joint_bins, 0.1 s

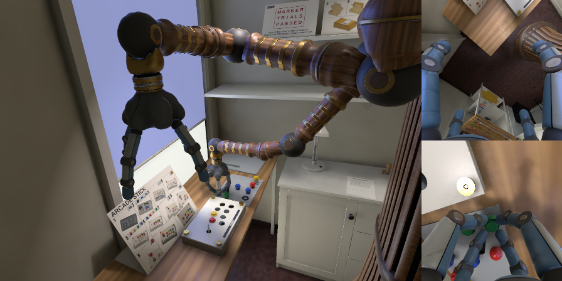R joints -28 34 45 58 -23 -84 52, 743 -185 895, 0 0 -100, 48 -88 0, 29, tips 0 -25 179, 24 0 179, 0 24 179, -24 0 179. L joints -27 98 80 118 -102 -95 -2, 526 487 1450, 0 0 -100, 0 -100 0, 195, tips 0 110 179, 110 0 179, 0 -110 179, -110 0 179. Torso joints 643. Base. Camera 173 873 1722, 45 -80 -39, -88 -46 -7

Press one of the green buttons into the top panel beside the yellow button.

128 128 128 128 128 128 128 28 128 129 128 127 128 128 128 127 128 129 128 128 128 128 128 128 128 128 128 255 128 128 128 128 128 128 128 128 128 128 128 128 128 128 128 128
